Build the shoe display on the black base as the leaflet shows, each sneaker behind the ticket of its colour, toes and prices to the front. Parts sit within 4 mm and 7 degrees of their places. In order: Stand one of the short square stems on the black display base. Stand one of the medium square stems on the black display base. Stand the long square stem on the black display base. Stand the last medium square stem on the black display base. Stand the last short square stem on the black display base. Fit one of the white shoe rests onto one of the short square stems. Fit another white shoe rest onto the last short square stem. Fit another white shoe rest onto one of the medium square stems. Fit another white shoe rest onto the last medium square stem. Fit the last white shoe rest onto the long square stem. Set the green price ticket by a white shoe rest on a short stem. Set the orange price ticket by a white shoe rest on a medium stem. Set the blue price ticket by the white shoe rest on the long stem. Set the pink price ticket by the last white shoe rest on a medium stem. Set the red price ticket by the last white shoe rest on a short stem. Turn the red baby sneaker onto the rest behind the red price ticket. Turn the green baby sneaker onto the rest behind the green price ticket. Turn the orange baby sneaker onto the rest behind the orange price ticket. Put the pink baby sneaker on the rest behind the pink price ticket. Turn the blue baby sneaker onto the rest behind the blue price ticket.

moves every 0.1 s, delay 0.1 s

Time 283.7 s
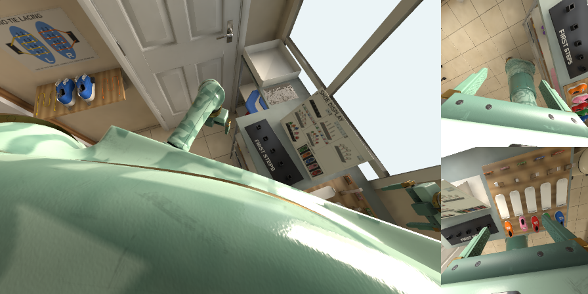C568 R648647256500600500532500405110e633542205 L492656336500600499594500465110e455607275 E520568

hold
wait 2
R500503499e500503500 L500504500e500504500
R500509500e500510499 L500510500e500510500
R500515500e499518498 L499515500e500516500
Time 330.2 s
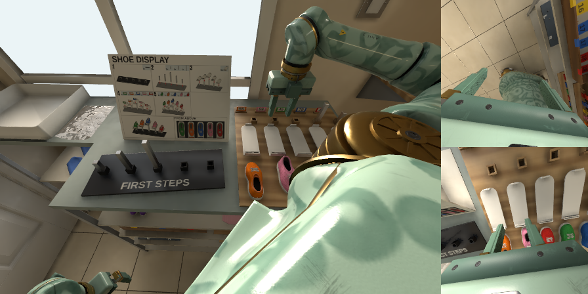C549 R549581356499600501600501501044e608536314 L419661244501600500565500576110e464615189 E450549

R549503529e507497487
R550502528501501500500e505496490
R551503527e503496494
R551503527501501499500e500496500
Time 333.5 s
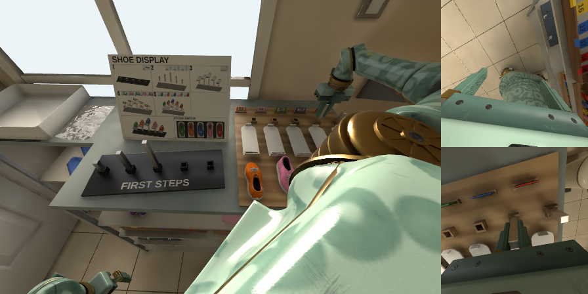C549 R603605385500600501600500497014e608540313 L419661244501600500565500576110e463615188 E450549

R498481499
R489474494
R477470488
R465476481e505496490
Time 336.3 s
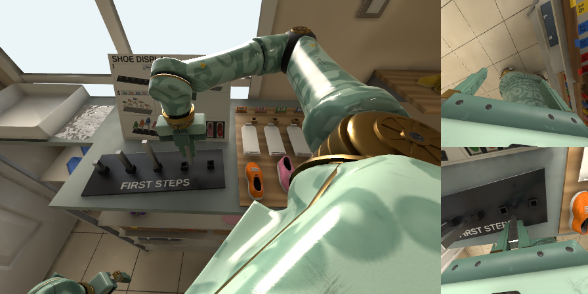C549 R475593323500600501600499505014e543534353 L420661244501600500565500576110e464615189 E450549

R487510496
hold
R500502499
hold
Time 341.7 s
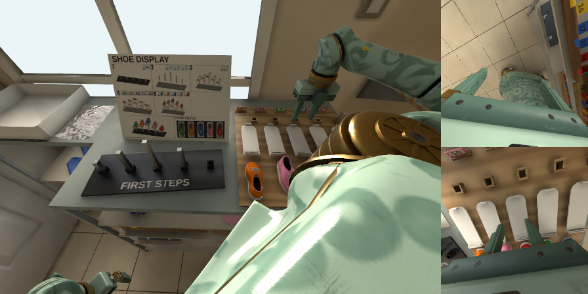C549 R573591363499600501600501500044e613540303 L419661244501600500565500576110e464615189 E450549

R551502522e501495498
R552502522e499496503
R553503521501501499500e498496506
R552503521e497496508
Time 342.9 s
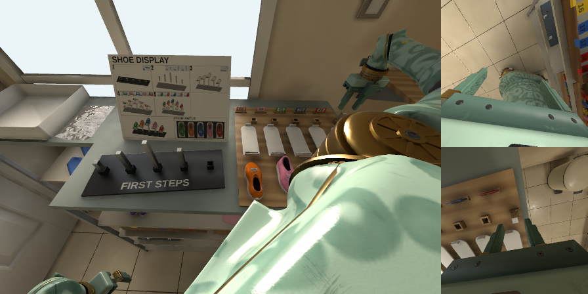C549 R625597384500600501600500498044e608538313 L419662244501600500565500576110e463615188 E450549

hold
hold
R500507500
R500516500
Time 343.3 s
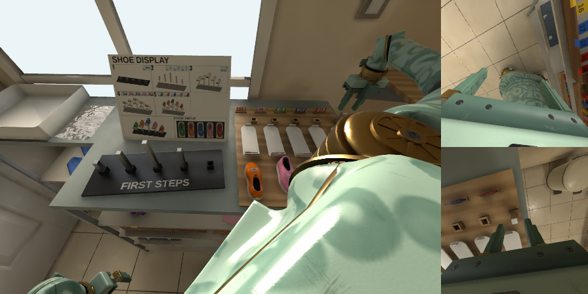C549 R625598385500600501600500497044e608538313 L419662244501600500565500576110e463615188 E450549

R501524500
R502527500
R501522500e498513503
R500514500
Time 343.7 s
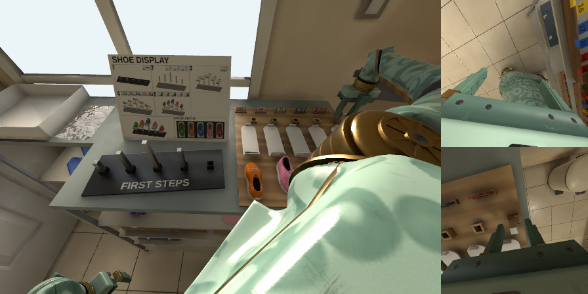C549 R626608385500600501600500497044e608541314 L419662244501600500565500576110e463615188 E450549

R500506500
hold
hold
R500499499500501500460
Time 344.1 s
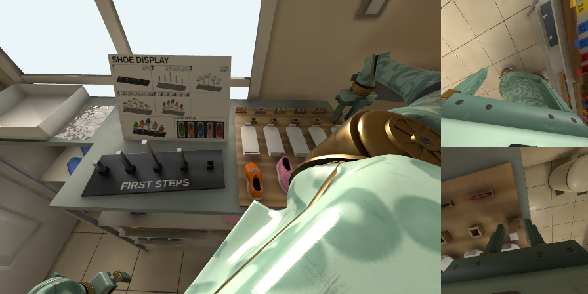C549 R626611385500600501600500497044e607544315 L419661244501600500565500576110e463615189 E450549

R500500499500501500460
R500500500500500500474
hold
R500498500
R500491500
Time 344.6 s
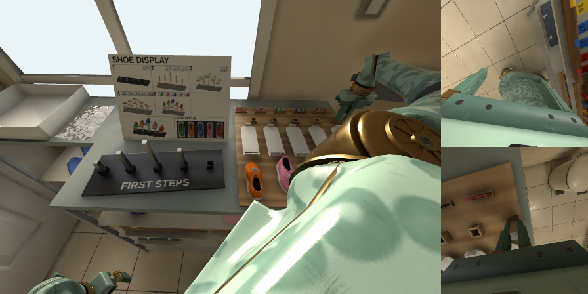C549 R626611385500600501600500497013e607544315 L419662244501600500565500576110e463615189 E450549

R498482499
R488473494
R477470489
R464476483500499500500e512493477
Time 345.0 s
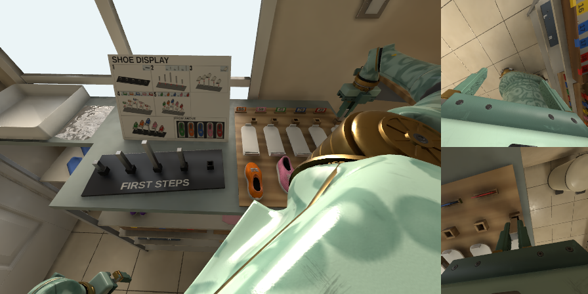C549 R624604384500600502600500497013e609541312 L419661244500600500565500576110e463615188 E450549

R454486479e510498479
R450493477499499501500e508501481
R449498477e506503485
R449500477499499502500e504505489
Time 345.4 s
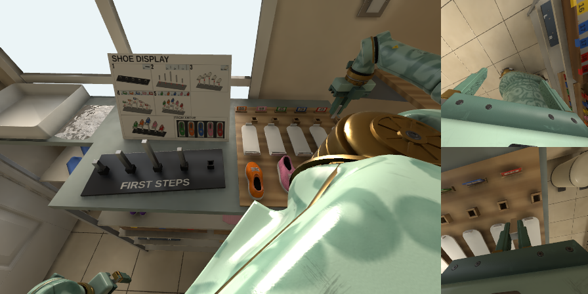C549 R606596376501600502600499498013e614538302 L420661244501600500565500576110e464615189 E450549

R448502476e502504494
R448502477499499501500e500505499
R448501478e499504503
R448500477500499501500e496506508
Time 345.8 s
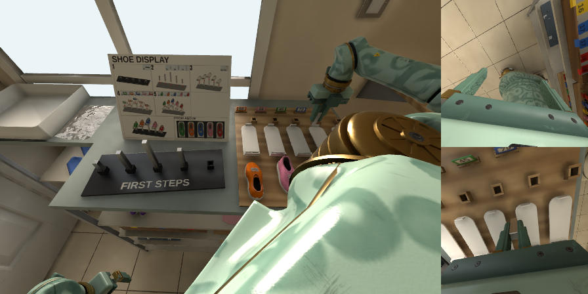C549 R584597366501600502600499499013e615540300 L419661244501600500565500576110e464615189 E450549

R448500477500498501500e495506511
R448501478e493506516
R448500478499499501500e490505522
R448500478499499501500
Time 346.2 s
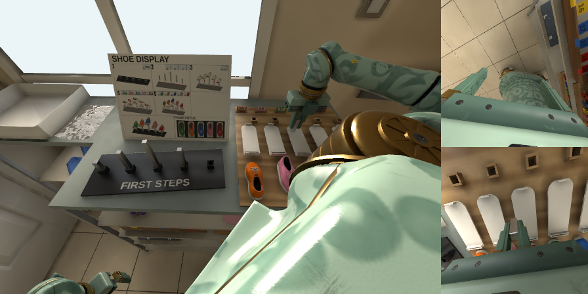C549 R565596358501600502600499501013e613542304 L420661244501600500565500576110e464615189 E450549

R447500478
R447500478500499501500
R448500478
R448501476499499501500
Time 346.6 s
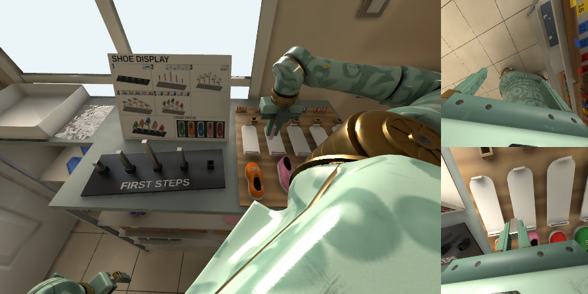C549 R540596348500600502600500502013e606542317 L420661244500600500565500576110e464615189 E450549

R449500475499498501500
R448500476
R448500477
R449500477e444483537
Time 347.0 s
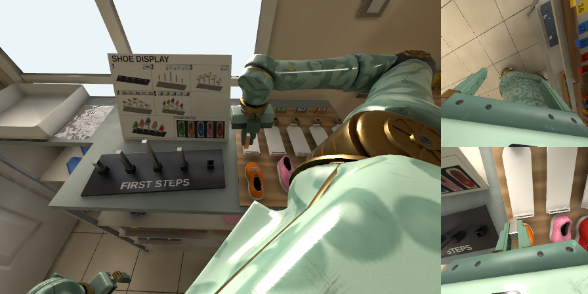C549 R518597338500600502600500504013e590538335 L420661244500600500565500576110e464615189 E450549

R450500476500499501500e441482531
R456500475e444488523
R465503474499499501500e451495515
R479507482499499501500
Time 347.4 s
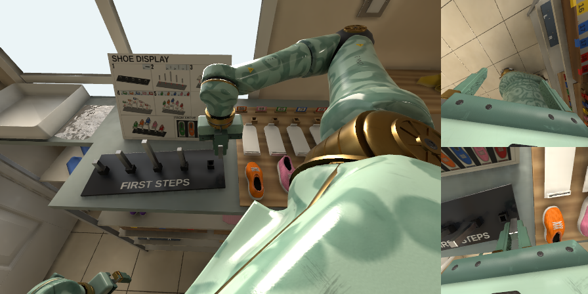C549 R500597329500600503600500505013e566532348 L420661244500600500565500576110e464614189 E450549

R491510492
R497507498
R499502499
hold
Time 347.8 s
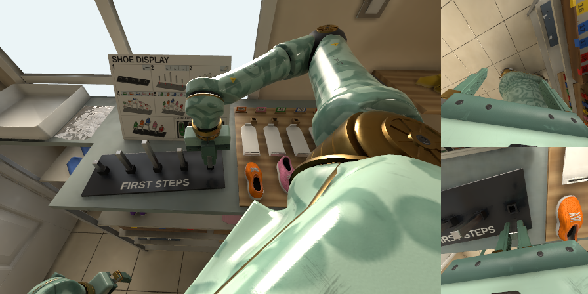C549 R492601323500600502600500506013e557533351 L419661244501600500565500576110e464615188 E450549

hold
hold
R500503508
R500505515
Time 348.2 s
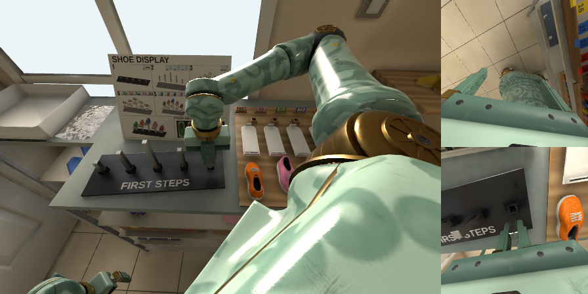C549 R492601323499600502600501506013e557533351 L419661244501600500565500576110e464615189 E450549

R500505515500500499500
R500504511
R500504505
R500504501
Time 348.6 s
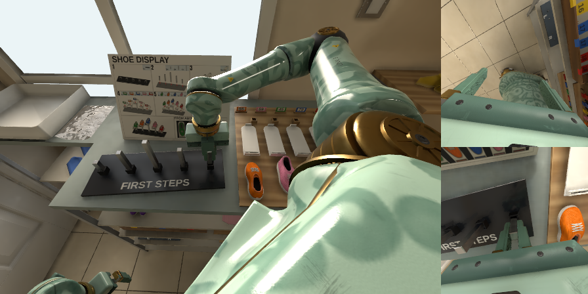C549 R491603329500600501600500506013e558534351 L419661244501600500565500576110e464615188 E450549

R501504500
R501505500
R500506500
R500506499
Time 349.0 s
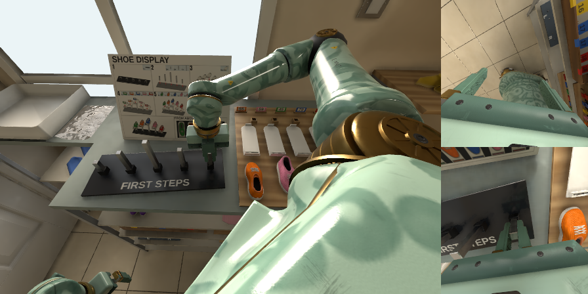C549 R491605329500600501600500506013e558535351 L419661244501600500565500576110e464615189 E450549

R500506500
hold
hold
hold
R500502500
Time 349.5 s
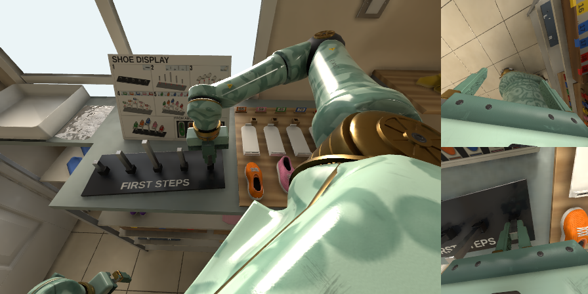C549 R491607329500600501600500506013e558535351 L419661244501600500565500576110e464615189 E450549

R500505500
R500507500
R500506500500500500519
R501503500
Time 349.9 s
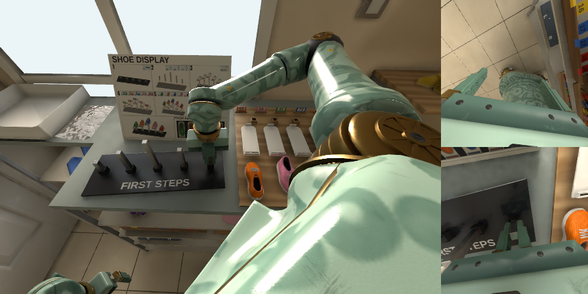C549 R491609329500600501600500506013e557536351 L419661244501600500565500576110e464615189 E450549

R501501500
hold
R500498500
R500491500
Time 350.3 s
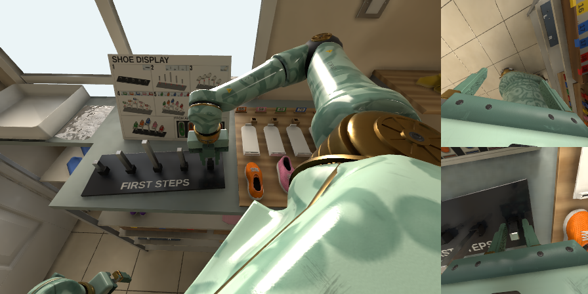C549 R491610329500600501600499506032e557537351 L419661244501600500565500576110e464615189 E450549

R500482499
R501472499
R505466501500500500540
R518473506500501500540
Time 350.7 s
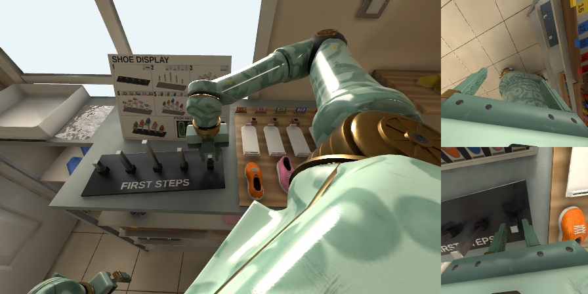C549 R492603329500600502600500506032e559534351 L419661244501600500565500576110e464615188 E450549

R532486510500503500527
R543497514500503500500
R549503516500503500500
R549507519
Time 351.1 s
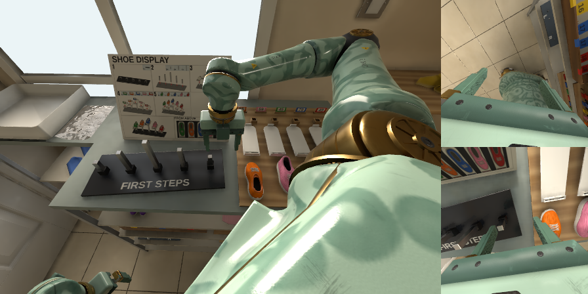C549 R501596332500600502600500504077e575534345 L419661244501600500565500576110e464615189 E450549

R546508523500501499500
R537509533500502499500e530512474
R527509542501503499500e516509484
R517510544501503499500
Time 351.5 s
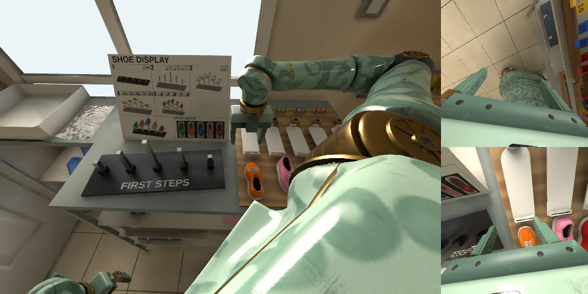C549 R522599343499600501600501500077e594540332 L419661244501600500565500576110e464615189 E450549

R510510538
R505511523
R502511511
R501507503
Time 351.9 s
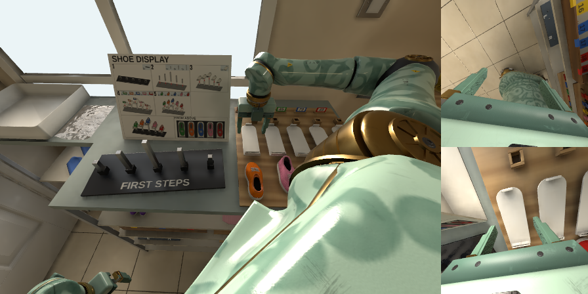C549 R528602358500600501600500498077e595540331 L419661244501600500565500576110e464615189 E450549

R501502500500501500500
hold
hold
R500505500
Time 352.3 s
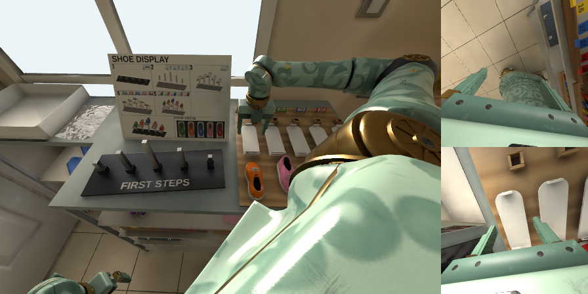C549 R528605359500600501600500497077e594540331 L419661244501600500565500576110e464615189 E450549

R500511500
R499516499
R499519499
R500516499
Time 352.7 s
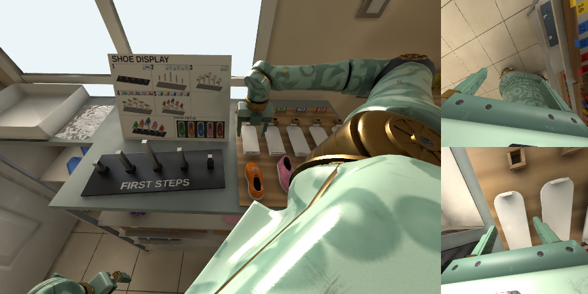C549 R528609359500600501600500497077e594540332 L419661244501600500565500576110e464615189 E450549

R500509499
R501504499
hold
hold
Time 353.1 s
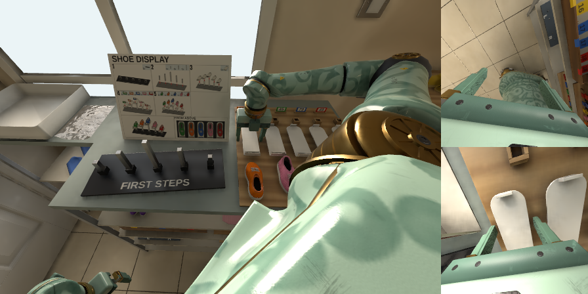C549 R528614359500600501600500497077e593540333 L419661244501600500565500576110e464615189 E450549

R500499500500500500460
R500499500500500500460
R500499500500500500460
R500500500500500500490
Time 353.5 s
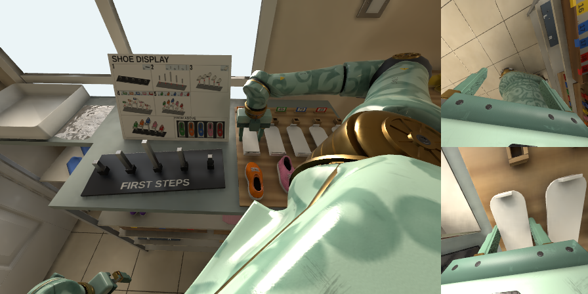C549 R528614359500600501600500497057e593540333 L419661244501600500565500576110e464615189 E450549

R500498500500500500490
R500490500500500500490
R499481498
R497473487
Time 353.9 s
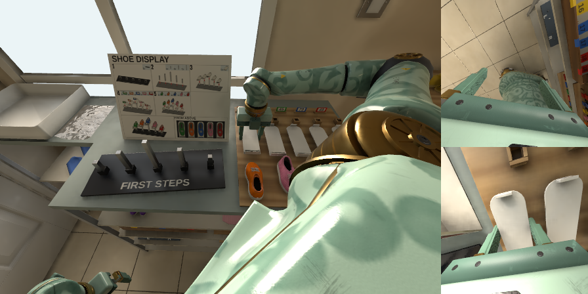C549 R528611359500600501600500497057e593540332 L419661244501600500565500576110e464615189 E450549

R494469474
R488472462500499500500
R481477456
R470480458499499500500
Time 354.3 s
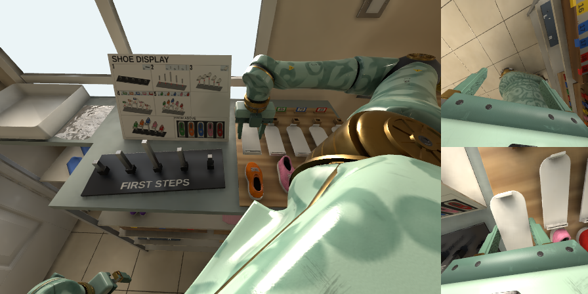C549 R525601349500600502600500497057e595540331 L419661244501600500565500576110e464615189 E450549

R461481465
R454481476499499500500e453484533
R450481486e446477532
R447481493499499501500e444476525
